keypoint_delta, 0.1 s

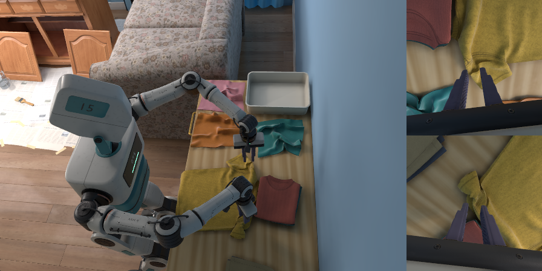R 11 1405 625, 1 100 0, -47 1 88, 26. L 51 1405 910, -1 100 0, -100 -1 -3, 26. Base. Camera 1493, -9 79 60, 99 11 0

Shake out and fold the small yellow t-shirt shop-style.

R499499501518500464482500535 L500499500460500499540500501 B500500500
